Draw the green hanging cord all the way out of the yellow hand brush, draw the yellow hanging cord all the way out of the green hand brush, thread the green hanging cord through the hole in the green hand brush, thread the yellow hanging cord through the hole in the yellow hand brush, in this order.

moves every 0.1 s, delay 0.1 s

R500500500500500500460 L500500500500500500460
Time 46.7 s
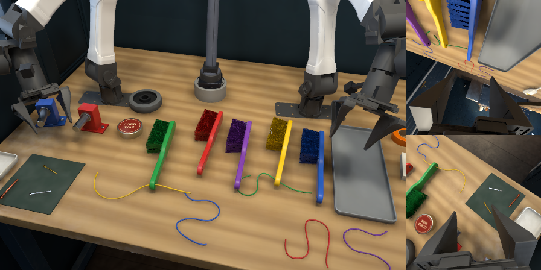C540 R413630408528581448419491442075 L579628391467579449594522473075

R502499499499495502460 L497501499499505498460
R505498497497488506460 L491503497499512496460
R510496493494480511481 L485507495498521494481
R516494490492473515500 L479510494498529491500
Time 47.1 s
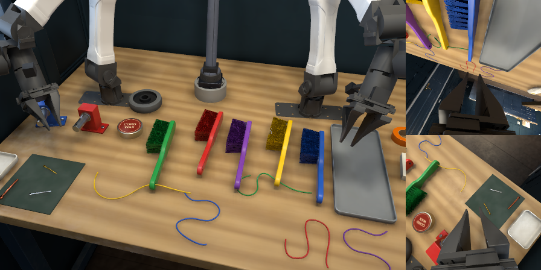C540 R414629408529581449425486436020 L577628391465580451592519465020

R521493490491468517500 L476512493497534490500
R523494490491465517500 L474512492495536490500
R524495491490464517500 L475512492494537490500
R523495490489464517500 L475512493494538491500
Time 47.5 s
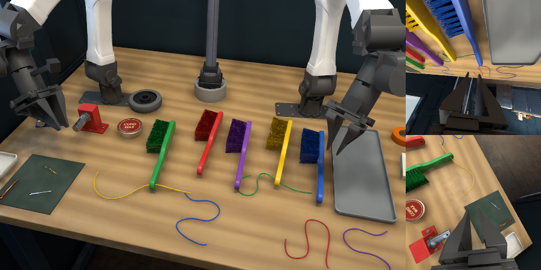C540 R421627404532582452457467416020 L569632389457582463573507432020

R523495490488465517500 L475512492494538492500
R522496490488465517500 L475512492494538493500
R523498490488464517500 L475512493493538494500
R523501489488464517500 L475512493493538495500
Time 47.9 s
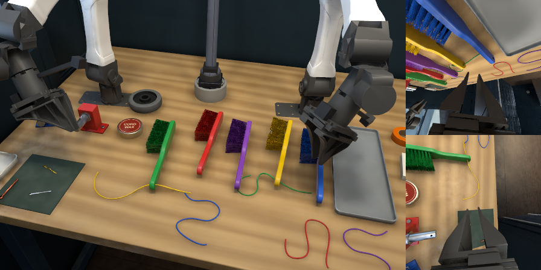C540 R429626401535582454502450413020 L561637386452584477536495407020

R524503488488464516500 L476512493493538496500
R524504488487465516500 L477512493493538497500
R524505488486464516500 L479512494493534498500
R525506488486464515500 L483511495494528498500
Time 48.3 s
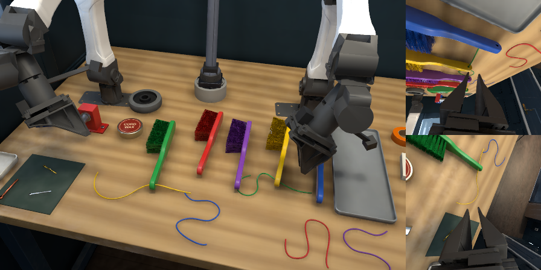C540 R437627397538582458546443431020 L553641384449586492492486401020

R525507488486464515500 L488508497496519499500
R525508487485465515500
R525508488485465514500
R526508488484464514500
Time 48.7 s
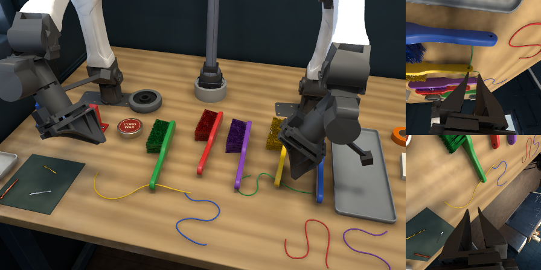C540 R445629393541582460577446468020 L549643383449586498472482406020

R526508489484464513500
R526508489484464513500
R525509490484465513500
R525509490484465513500
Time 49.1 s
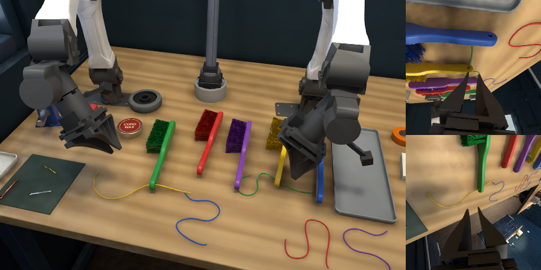C540 R454632390545582463589457513020 L549643383449586498472482406020

R526509491483465512500
R526508490483465512500
R527508491483465512500
R527508490482464512500
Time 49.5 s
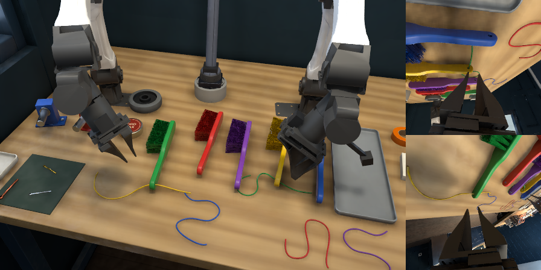C540 R463635387547582467580476555020 L549643383449586498472482406020

R527510492482464511500
R526512493483464510500
R526512493483465510500
R525513493482466510500
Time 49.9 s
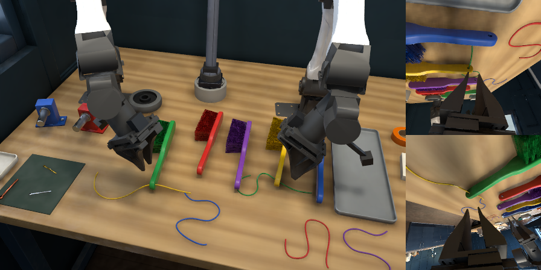C540 R472639384550581471551499586020 L549643383449586498472482406020

R522511493484469509500
R518510495487474507500
R512508497491483505500
R507505499495491503500
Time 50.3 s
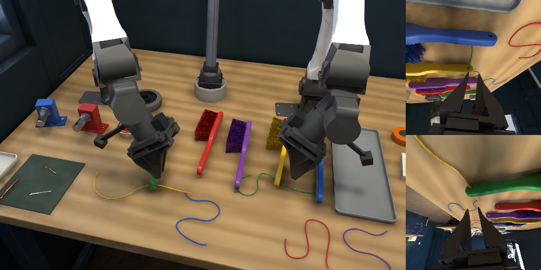C540 R479642382552581474518519596020 L549643383449586498472482406020

R503504500
hold
hold
R504510501500500500500 L498508500501501500500
R508520501500500499500 L498520501
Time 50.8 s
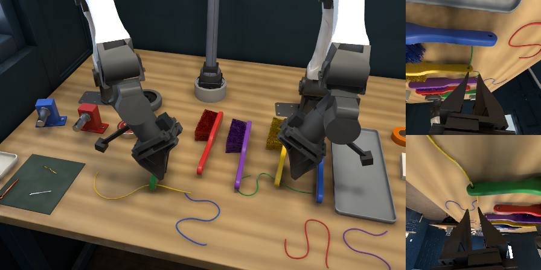C540 R480642382552581474513523597020 L549643383449586498472482406020

R510527502 L498529502501502500500
R510529502500501498500 L498530503502502500500
R508525501 L498526502
R505522500 L499521501501501499500
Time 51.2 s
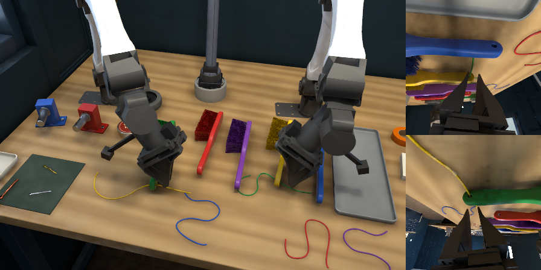C540 R483649382553580474514522596020 L549651383449586500471483406020

R502516500 L500516501
hold
R501509502501500501480 L500508501500501500480
hold
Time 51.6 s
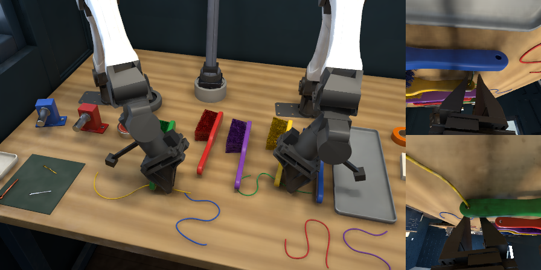C540 R484653382554579473515523596020 L549655383450586501471484406020

hold
hold
hold
hold
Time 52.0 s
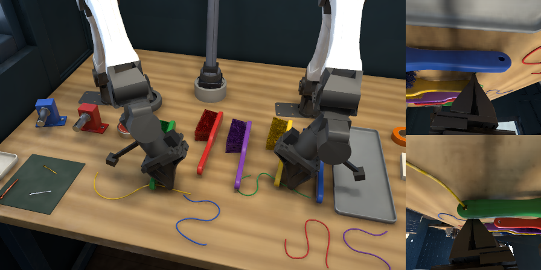C540 R484653383554580474515522597000 L549655384450586501471484406000

L502491497497500501500
L504476497494500502500
L505463497491500503500
L505456494489500503500
L504448492487500504500
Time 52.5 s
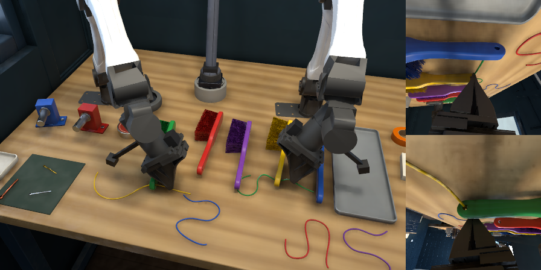C540 R484653383554580474515522597000 L551648383448586497471479407000

L503442492486500504500
L503436493485500505500
L504434494484500505500
L503433495484500505500
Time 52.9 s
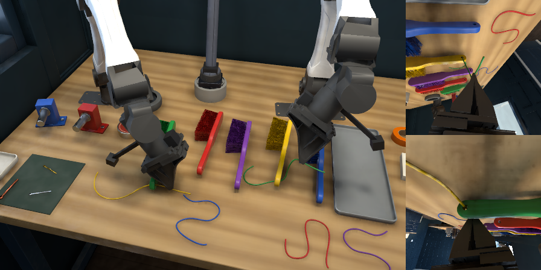C540 R484653383554580474515522597000 L552629381444581483473463411000

L502434497484500505500
L501434497484501505500
L501434497484501505500
L501433497484500504500
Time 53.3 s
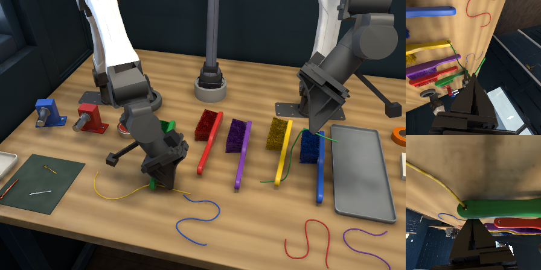C540 R484653383554580474515522597000 L553607379440573468475445420000

L502435498485500504500
L501444499487500504500
L500457500490500503500
L499474500493500502500
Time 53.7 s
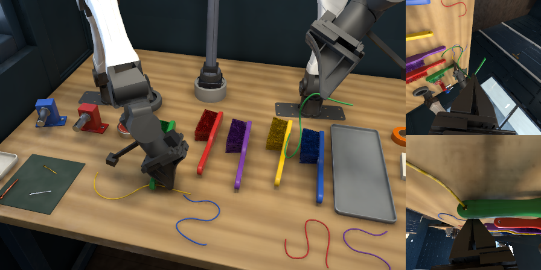C540 R484653383554580474515522597000 L553586378437564457478432430000

L500487501
hold
hold
hold
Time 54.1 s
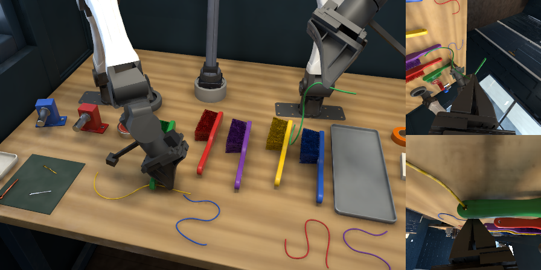C540 R484653383554580474515522597000 L553583378436562455479429433000

hold
hold
hold
hold
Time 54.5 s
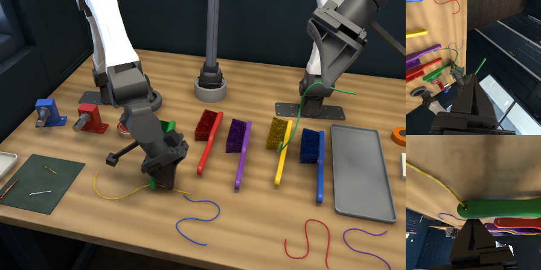C540 R484653383554580474515522597000 L553583378436562455479429433000

hold
hold
hold
hold
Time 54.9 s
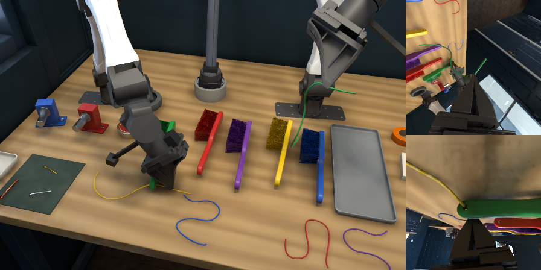C540 R484653383554580474515522597000 L553583378436562455479429433000

hold
hold
hold
hold
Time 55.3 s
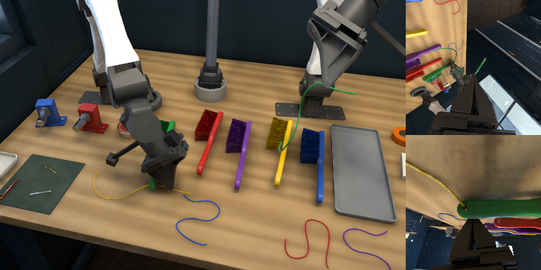C540 R484653383554580474515522597000 L553583378436562455479429433000

hold
hold
hold
R504491499498500499500
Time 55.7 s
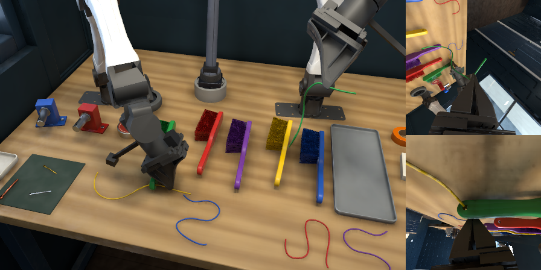C540 R484653383554580474515522597000 L553583378436562455479429433000

R508475499497501498500
R510463498497502497500
R512454496495502496500
R515447494494502494500
